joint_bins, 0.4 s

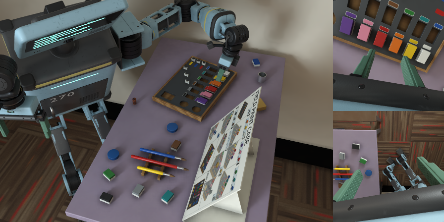R joints 155 44 -84 107 -56 109 -78, 404 -201 325, 0 0 -100, -52 -85 0, 110. L joints 117 114 -81 111 -80 103 36, 242 588 100, -14 -12 -98, -62 79 -1, 53. Torso joints 356. Base. Camera 1156 -157 1060, -62 33 -71, 47 88 -1

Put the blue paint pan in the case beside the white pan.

128 128 128 128 128 128 128 255 122 134 130 74 116 120 99 122 129 128 128 128
